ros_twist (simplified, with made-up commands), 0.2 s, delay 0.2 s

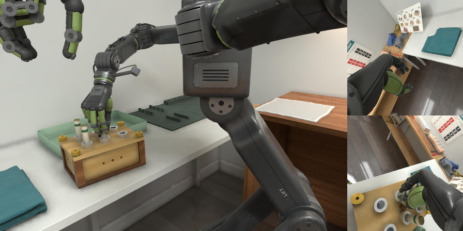R 360 94 910, 1 -1 -100, -2 100 -1, 8, tips 16 32 124, 23 51 124, 6 59 125, -10 43 56, -22 42 51. L 204 480 1177, 1 0 -100, -94 -34 -1, 34, tips 15 -22 125, 24 -71 125, 6 -71 125, -10 -40 66, -21 -39 59. Base. Camera -26 768 1192, 22 -92 -31, -97 -22 -3

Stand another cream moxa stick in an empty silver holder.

right_twist: {linear: {x: 0.000, y: 0.000, z: 0.000}, angular: {x: 0.00, y: 0.00, z: 0.00}}
right_gripper: {position: 0.029}
right_thumb: {thumb_x: -0.005, thumb_y: -0.022, thumb_z: 0.000}
right_index: {index_x: 0.002, index_y: 0.053, index_z: 0.006}
right_middle: {middle_x: 0.000, middle_y: 0.027, middle_z: 0.000}
right_ring: {ring_x: 0.001, ring_y: -0.014, ring_z: 0.018}
right_little: {little_x: -0.002, little_y: -0.005, little_z: 0.014}
left_twist: {linear: {x: 0.000, y: 0.000, z: 0.000}, angular: {x: 0.00, y: 0.00, z: 0.00}}
left_gripper: {position: 0.034}
left_thumb: {thumb_x: 0.000, thumb_y: 0.000, thumb_z: 0.000}
left_index: {index_x: 0.000, index_y: 0.000, index_z: 0.000}
left_middle: {middle_x: 0.000, middle_y: 0.000, middle_z: 0.000}
left_ring: {ring_x: 0.000, ring_y: 0.000, ring_z: 0.000}
left_little: {little_x: 0.000, little_y: 0.000, little_z: 0.000}
cmd_vel: {linear: {x: 0.000, y: 0.000}, angular: {z: 0.00}}
